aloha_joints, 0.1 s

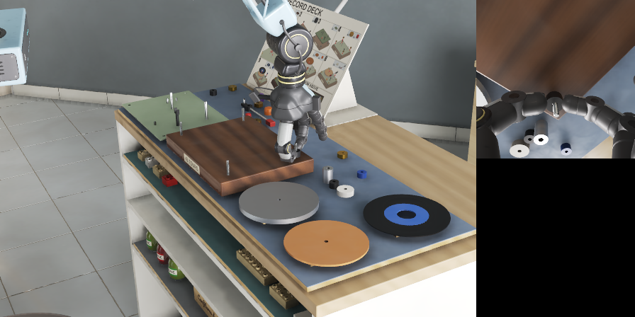R joints 27 57 19 97 -25 28 -46, 747 -142 61, 6 6 -100, 62 78 8, 17, tips 0 -22 158, 30 104 172, 0 18 160, -30 104 172. Torso joints 675. Base. Camera 290 -1661 795, 19 89 -42, 97 -22 -4
[0.471, 0.998, 0.327, 1.689, -0.438, 0.480, -0.798, 0.11, 0.000, -0.022, 0.158, 0.030, 0.104, 0.172, 0.000, 0.018, 0.160, -0.030, 0.104, 0.172, 0.675, 0.000, 0.000, 0.000]

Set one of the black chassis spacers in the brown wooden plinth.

[0.468, 1.005, 0.323, 1.688, -0.440, 0.470, -0.796, 0.01, 0.000, -0.019, 0.157, 0.030, 0.098, 0.174, 0.000, 0.010, 0.156, -0.030, 0.099, 0.174, 0.675, 0.000, 0.000, 0.000]
